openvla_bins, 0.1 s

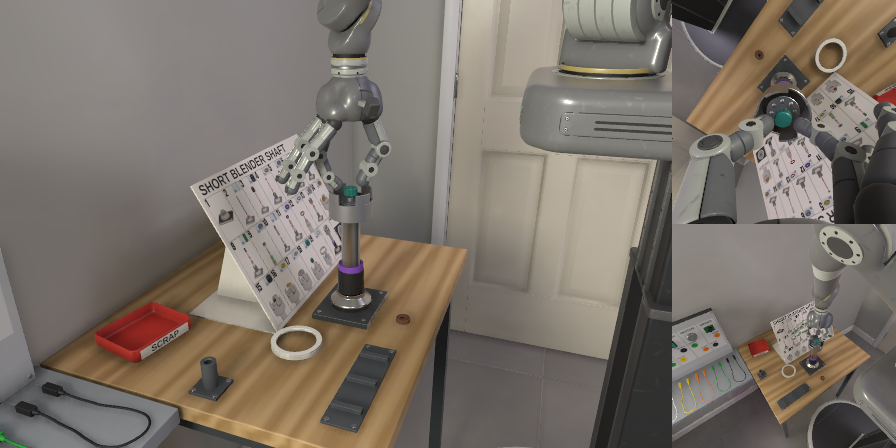R 24 -83 946, 1 93 38, -95 13 -29, 25, tips 0 -25 175, 30 112 166, 0 23 178, -30 114 165. Base. Camera 1326, -1 -93 -38

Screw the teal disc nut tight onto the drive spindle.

129 128 127 127 93 114 41 128 128 128 128 128 128 128 128 128 128 128 127 128 128 128
